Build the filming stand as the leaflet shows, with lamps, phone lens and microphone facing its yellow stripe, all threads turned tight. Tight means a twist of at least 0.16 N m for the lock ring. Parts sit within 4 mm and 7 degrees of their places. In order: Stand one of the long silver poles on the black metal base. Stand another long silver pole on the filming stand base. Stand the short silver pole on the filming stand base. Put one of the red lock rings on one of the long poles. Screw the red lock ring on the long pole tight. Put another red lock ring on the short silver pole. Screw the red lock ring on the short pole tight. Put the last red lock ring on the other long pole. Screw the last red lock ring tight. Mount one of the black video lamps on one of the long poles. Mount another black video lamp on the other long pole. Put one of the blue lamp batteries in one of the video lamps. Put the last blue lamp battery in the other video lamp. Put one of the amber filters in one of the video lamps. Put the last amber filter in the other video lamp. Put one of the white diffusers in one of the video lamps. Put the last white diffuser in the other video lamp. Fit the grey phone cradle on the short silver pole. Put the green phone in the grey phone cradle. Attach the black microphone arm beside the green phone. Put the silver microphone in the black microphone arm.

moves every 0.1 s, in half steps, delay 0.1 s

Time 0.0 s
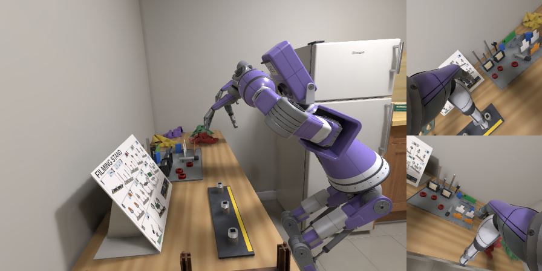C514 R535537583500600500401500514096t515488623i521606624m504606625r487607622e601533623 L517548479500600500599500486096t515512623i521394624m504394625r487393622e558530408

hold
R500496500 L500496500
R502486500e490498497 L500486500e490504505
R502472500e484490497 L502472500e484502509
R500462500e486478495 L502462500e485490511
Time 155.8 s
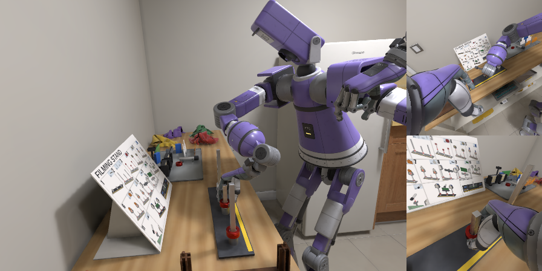C514 R513605426464590475443501582020t512522624i515570625m506544569r490540561e521538485 L596528393502597525600500494030t515484624i515422625m507457574r490460566e662542372

R504502494502600500500t505508499i500492498m500500497e573506418
R502500494500584502500t501504499i500496499m500500499r500500499
R500500494500568502500t498500500i501500500m500500502r500500502
R500500496500532500500t498499500i501500500r500500502
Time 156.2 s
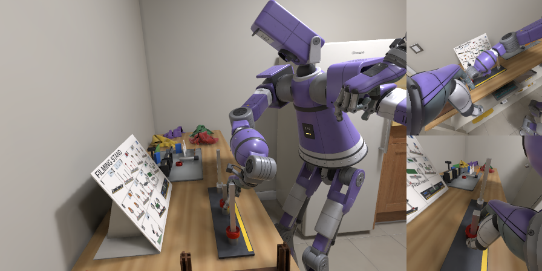C514 R513605426456590504508500600021t514522624i515572625m506544566r490540559e537543469 L596528393502597525600500494030t515484624i515422625m507457574r490460566e662542372

R502500500498490500500t499499500i500501500
R500500504498452500500t500498500i500501500
R498502508500426500500t500497500i500502500
R496502508500410500500t500497500i500503500e430504574
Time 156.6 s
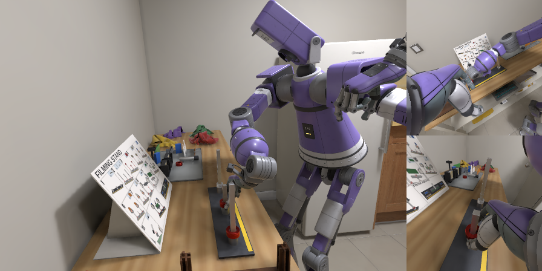C514 R513605426456590497494500600024t513520624i515574626m506544568r490540561e536543469 L596528393502597525600500494030t515484624i515422625m507457574r490460566e662542372

R496500508500396500500e429488582
R496498506500390500500t501499500m500500503r500500503e427454581
R494498508500388500500t502499500m500500504r500500504
R496502508502394498500m500500505r500500504
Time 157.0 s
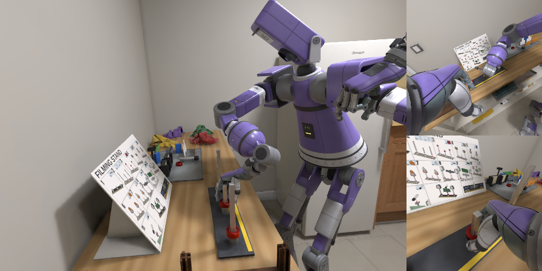C514 R513605426469589468427500568028t513518624i515577626m506544570r490540562e521538485 L596528393501597525600500494030t515484624i515422625m507457574r490460566e662542372

R496500504500400498500r500500503
R496500502500418500500t501505500i500495500m500500502
R496498500500436500500
R496498500500458498500i500495500
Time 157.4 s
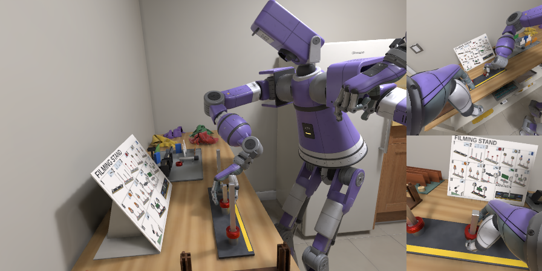C514 R513606427496590457400499508025t515519624i515575626m506544574r490540566e511527501 L596528393501597525600500494030t515484624i515422625m507457574r490460566e662542372

R498498500498482498500t500503499i500496499
R498500498498496500500t500512498i501488497m500500498r500500498
R498500498t501520496i502481495m500500497r500500497
Rt502521495i503480495m500500497
